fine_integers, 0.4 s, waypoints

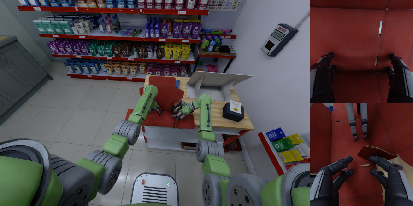R 578 -116 909, 10 61 -79, 99 -17 -1, 39, tips 19 -28 147, 18 27 147, -18 28 146, -18 -28 147. L 595 72 875, 0 0 -100, 1 100 0, 126, tips 18 74 147, 18 -74 147, -18 -74 147, -18 74 147. Base. Head 5 52. Camera 107 5 1622, 62 5 -78, 8 -100 0
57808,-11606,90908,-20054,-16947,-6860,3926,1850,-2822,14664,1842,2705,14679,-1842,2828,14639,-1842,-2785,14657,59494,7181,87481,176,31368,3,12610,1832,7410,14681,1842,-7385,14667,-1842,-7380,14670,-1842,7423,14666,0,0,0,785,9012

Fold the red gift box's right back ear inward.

58667,-8407,90312,-23006,-15473,-6440,3831,1834,-2870,14693,1842,2604,14555,-1842,2837,14600,-1842,-2829,14622,59321,7175,86722,100,31411,0,11732,1801,7018,14754,1842,-7239,14734,-1842,-7244,14672,-1842,7119,14771,1,4,1,783,9011
